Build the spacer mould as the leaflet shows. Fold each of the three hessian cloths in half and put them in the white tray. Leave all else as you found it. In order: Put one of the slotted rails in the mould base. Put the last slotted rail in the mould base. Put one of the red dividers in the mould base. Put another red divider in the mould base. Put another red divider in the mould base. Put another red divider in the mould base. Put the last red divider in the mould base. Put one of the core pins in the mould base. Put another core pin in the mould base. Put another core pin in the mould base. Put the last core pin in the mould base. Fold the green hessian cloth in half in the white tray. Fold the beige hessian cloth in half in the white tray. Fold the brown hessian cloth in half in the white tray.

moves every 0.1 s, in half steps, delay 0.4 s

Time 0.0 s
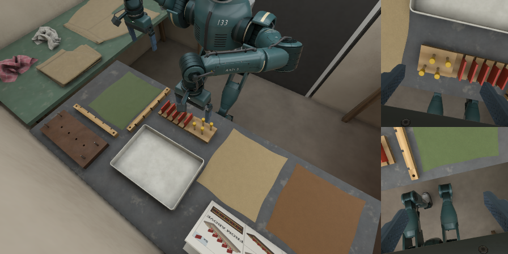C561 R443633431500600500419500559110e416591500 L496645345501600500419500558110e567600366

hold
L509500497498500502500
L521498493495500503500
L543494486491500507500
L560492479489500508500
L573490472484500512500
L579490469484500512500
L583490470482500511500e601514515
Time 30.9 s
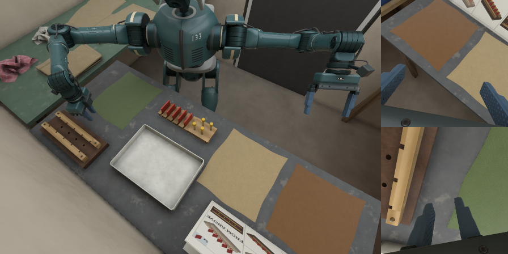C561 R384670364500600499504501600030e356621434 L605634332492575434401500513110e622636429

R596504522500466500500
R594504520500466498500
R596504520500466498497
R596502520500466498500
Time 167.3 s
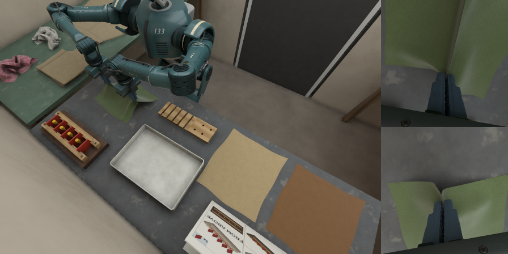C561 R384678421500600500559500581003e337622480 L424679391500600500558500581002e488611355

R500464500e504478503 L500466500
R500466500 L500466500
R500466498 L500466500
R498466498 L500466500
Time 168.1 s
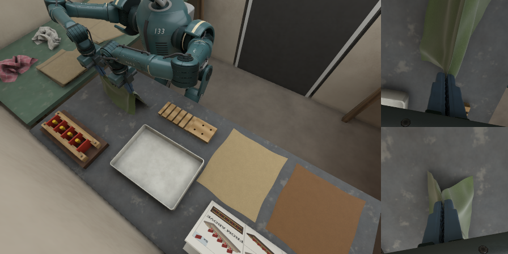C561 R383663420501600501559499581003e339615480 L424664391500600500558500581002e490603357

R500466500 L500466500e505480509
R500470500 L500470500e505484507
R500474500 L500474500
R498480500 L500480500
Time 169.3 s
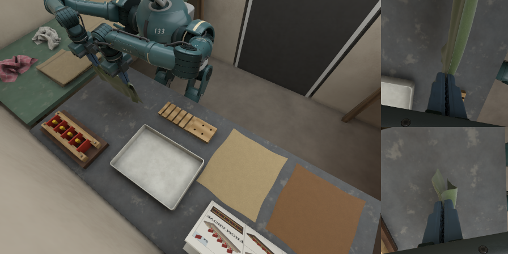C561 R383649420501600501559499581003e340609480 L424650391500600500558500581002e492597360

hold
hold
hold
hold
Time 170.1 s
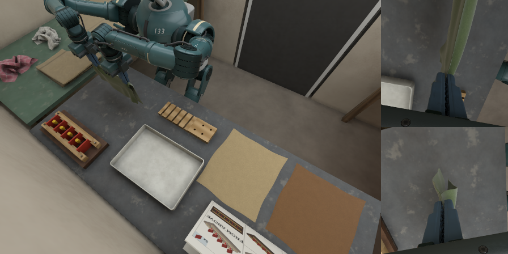C561 R383649420501600501559499581003e340609480 L424650391500600500558500581002e492597360

B500501500
B500504500
B500508500
B500511500
B500515500
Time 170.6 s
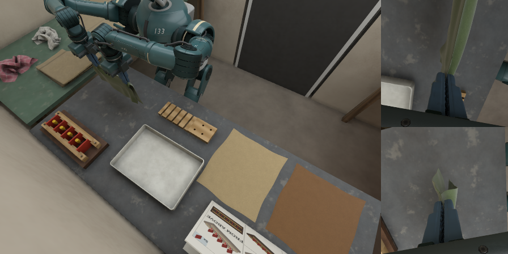C561 R383649420501600501559499581003e340609480 L424650391500600500558500581002e492597360

B500518500
B500521500
B500524500
B501527500
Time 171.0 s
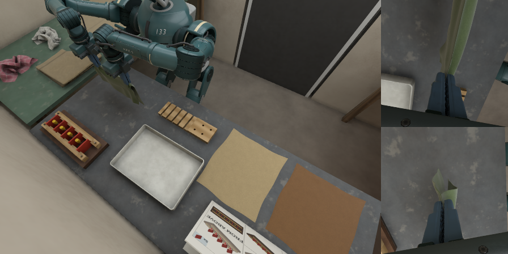C561 R386649418501600501559499581003e344609477 L427650389501600500558500581002e495597357

B501529500
B500531500
B500534500
B500536500
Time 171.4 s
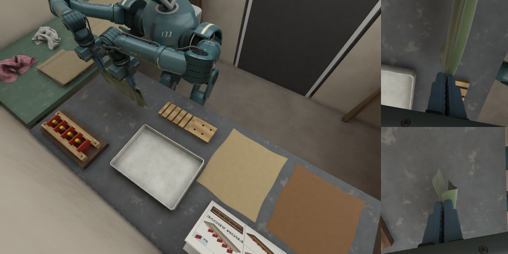C561 R392649414501600501559499581003e349609473 L433650385501600500558500581002e501597353

B500537500
B500538500
B501540499
B501541499
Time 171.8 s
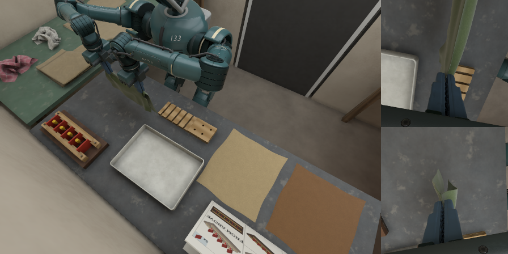C561 R404649405501600501559499581003e363609463 L445650376500600500558500581002e514597343

B500541500
B500540500
B500541500
B501540500
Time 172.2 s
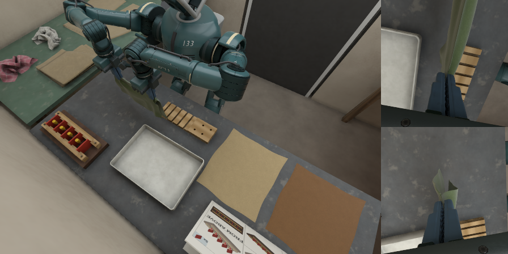C561 R417649396501600501559499581003e376609454 L458650367500600500558500581002e527597333

B501539500
B500538500
B500537500
B500535500
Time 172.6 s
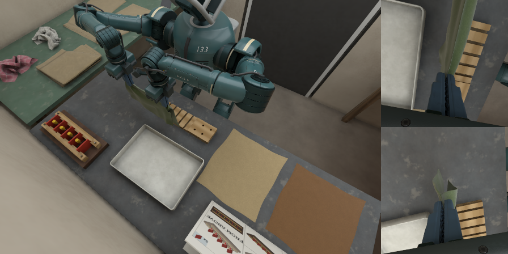C561 R431649386501600501559499581003e390609444 L472650357500600500558500581002e541597323

B500533500
B500531500
B501529500
B501526500
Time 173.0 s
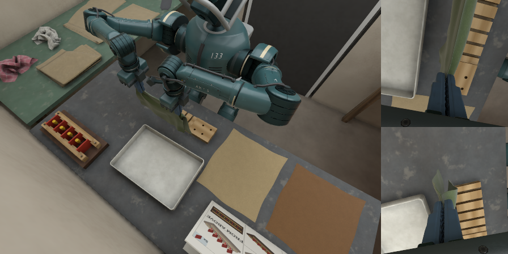C561 R443649377501600501559499581003e400609437 L483650348500600500558500581002e551597316

B500524500
B500521500
B500517500
B500513500
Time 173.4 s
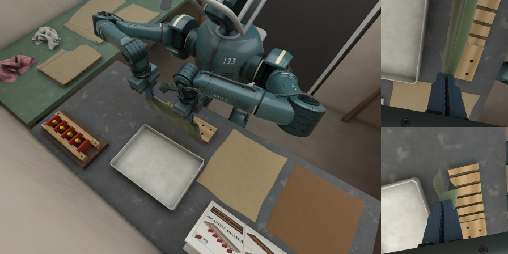C561 R453649370501600501559499581003e410609429 L494650341500600500558500581002e561597309

B500510500
B500507500
hold
hold
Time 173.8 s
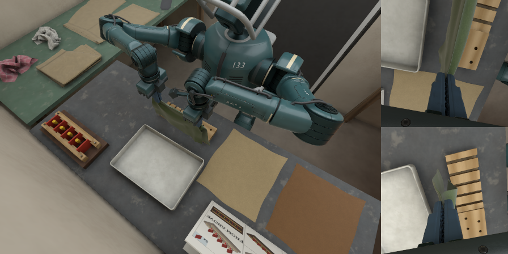C561 R461649364501600501559499581003e417609424 L501650335500600500558500581002e569597303

hold
hold
hold
R495496493 L495496493
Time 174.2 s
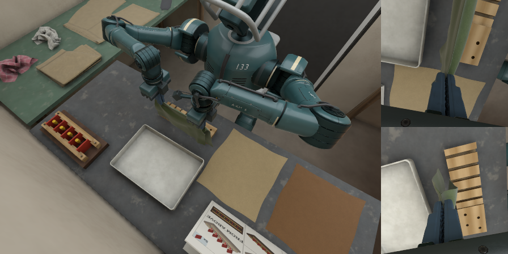C561 R463649363501600501559499581003e420609422 L503650333500600500558500581002e571597302

R490490486498500502500 L490490486498500502500
R483484477495500503500 L483484477495500503500
R476482470495498505500 L478480472495500503500
R471484463495498505500 L473482466495500503500
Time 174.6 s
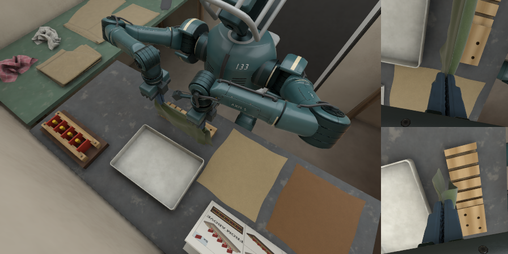C561 R463649363501600501559499581003e420609422 L503650334500600500558500581002e571597302

R470488459493500503500 L470488459495500503500
R470494457493500503500 L470494457493500503500
R468498457493500503500 L468498455493500505500e488502502
R466500455495500505500 L466500455495500505500e487500504
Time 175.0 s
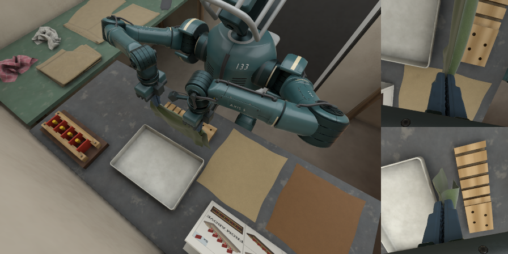C561 R459646358498600498558503581003e420609420 L499646329499600498558503581002e570597302

R468502455495500505500 L468500455495500503500
R468502455495500505500 L468500455493500503500
R466500455493500503500 L468502455493500505500
R466500457493500503500 L468502457495500505500
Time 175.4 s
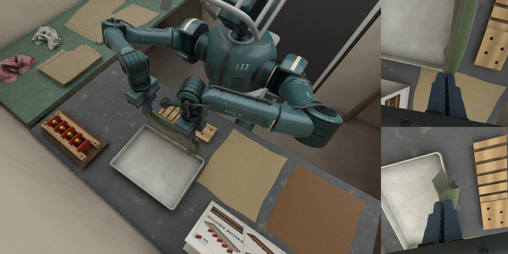C561 R452644349496600494558507581003e421609417 L493645319496600494558507581002e567598302

R468502457493500503500e507496481 L468500455495500505500
R468502455493500505500 L466500455493500503500
R466500455493500505500 L466500455493500503500
R468502455495500505500 L466500455493500505500
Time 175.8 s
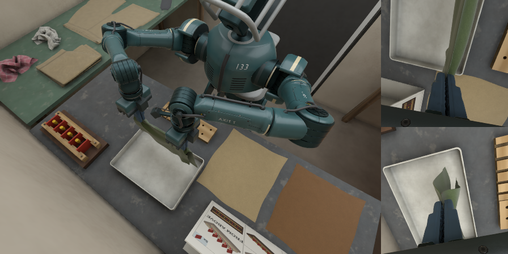C561 R445645338493599490558512581003e423610411 L485645309493599490558512581002e563599303

R468500455495500503500 L468502455493500505500
R468502455495500503500 L468504455493500505500e478504509
R468506457493500505500 L468506457
R470512459 L470508459495500503500
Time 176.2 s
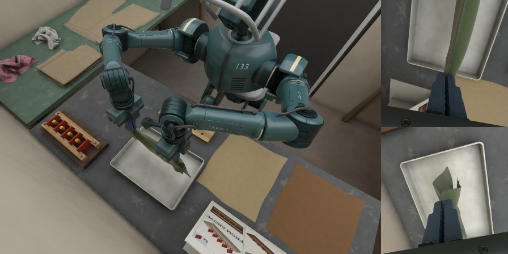C561 R439645330491599487557516580003e424609408 L479645301491599487558516580002e559600304

R470516459495500503500 L470516459495500503500
R470522459495500503500 L472522459493500505500
R473526462493500503500 L471526461
R477524466495500503500 L475524466495500503500
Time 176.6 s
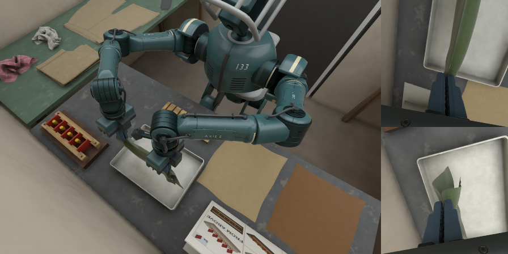C561 R431646320488598483557521580003e427610401 L472647290488598484557520579002e553603306

R480520471495500503500 L480520471
R485514478 L485514478495500503500
R490510486 L490510486
R495504493 L495504493
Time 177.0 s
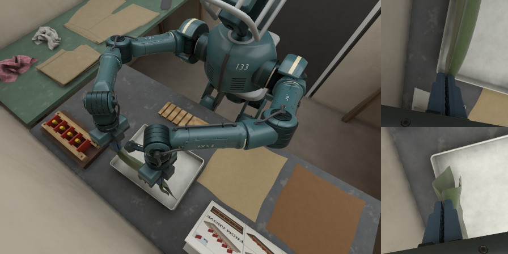C561 R426650313486597480556524579003e428613397 L467651283486597481557523579002e549606306

hold
hold
hold
hold
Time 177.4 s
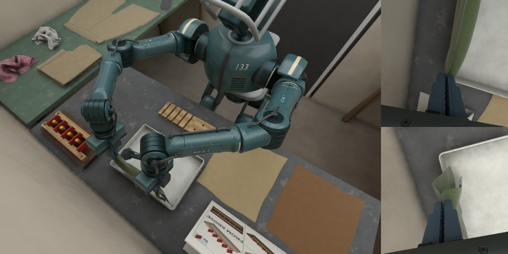C561 R423653309485597479556526579003e430614394 L464654279485597479557526578002e545609307

hold
hold
hold
R500504502 L502504502
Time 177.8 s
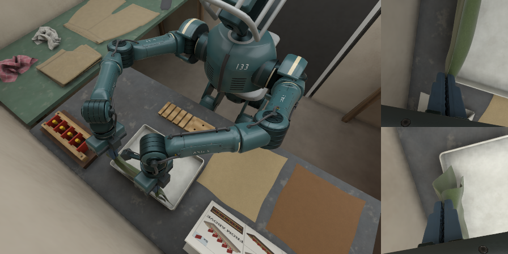C561 R423653308485597479556526579003e430615394 L464654279485597479557526578002e545609307

R502508502498502502500 L502508502
R503514505 L503514505498500502500
R505518507498500502500 L505518507e515498492
R508520511498500502500 L508520511498498502500e518496490
